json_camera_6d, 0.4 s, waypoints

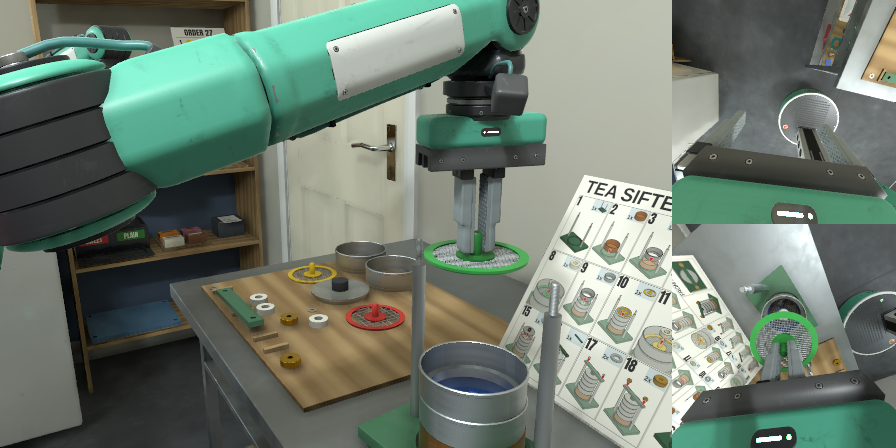R 138 14 557, 3 96 27, -99 7 -16, 10. L -472 -177 1241, 2 96 26, 51 22 -83, 110. Base. Camera 419, -2 -97 -26
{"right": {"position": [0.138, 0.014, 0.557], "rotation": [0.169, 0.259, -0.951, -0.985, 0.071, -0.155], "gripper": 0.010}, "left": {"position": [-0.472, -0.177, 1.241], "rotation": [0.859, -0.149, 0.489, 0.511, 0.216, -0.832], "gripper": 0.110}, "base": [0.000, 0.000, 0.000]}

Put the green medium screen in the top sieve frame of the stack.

{"right": {"position": [0.141, 0.097, 0.570], "rotation": [0.165, 0.261, -0.951, -0.986, 0.071, -0.151], "gripper": 0.000}, "left": {"position": [-0.472, -0.177, 1.241], "rotation": [0.859, -0.148, 0.489, 0.511, 0.215, -0.832], "gripper": 0.110}, "base": [0.000, 0.000, 0.000]}
